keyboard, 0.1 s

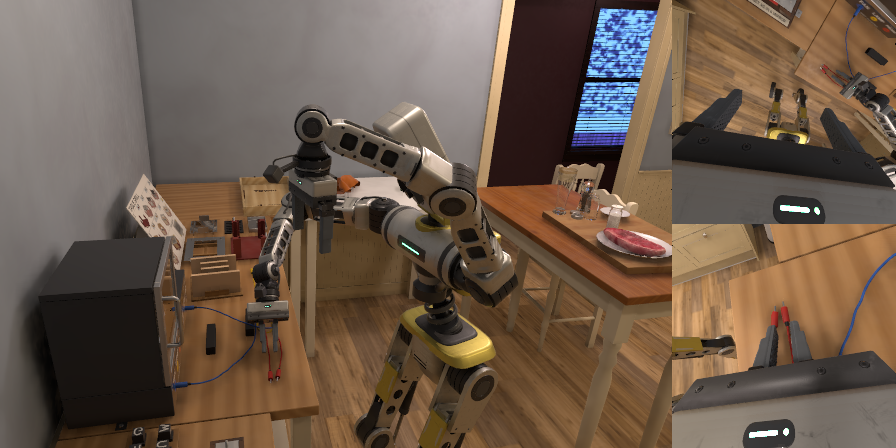R -152 798 1090, 12 71 -69, -99 0 -17, 19. L -36 367 857, 0 100 0, -46 0 89, 110. Base. Camera 858, 1 37 93, 100 -3 0

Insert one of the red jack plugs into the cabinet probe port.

R> f2 s3
